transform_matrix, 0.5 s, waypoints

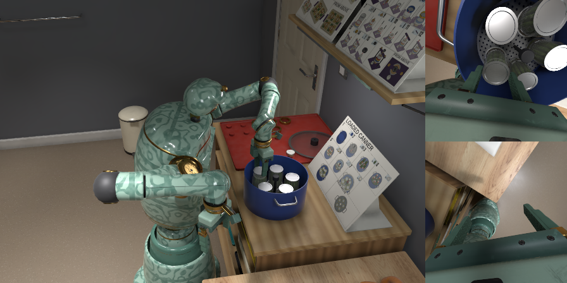R 229 -419 196, 0 0 -100, -48 -88 0, 110. L 371 20 137, 0 0 -100, 44 -90 0, 55. Base. Camera 319 -1267 1100, -9 83 -54, 99 10 -1
right matrix: 0.877 -0.481 0.004 0.229 -0.481 -0.877 -0.002 -0.419 0.004 0.000 -1.000 0.196; gripper: 0.110
left matrix: 0.896 0.444 -0.005 0.371 0.444 -0.896 0.000 0.020 -0.004 -0.002 -1.000 0.137; gripper: 0.055
base: 0.000 0.000 0.000

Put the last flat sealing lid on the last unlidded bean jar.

right matrix: 0.877 -0.481 0.003 0.229 -0.481 -0.877 -0.002 -0.419 0.004 0.001 -1.000 0.195
left matrix: 0.895 0.445 -0.004 0.371 0.445 -0.895 0.001 0.019 -0.004 -0.003 -1.000 0.120; gripper: 0.051
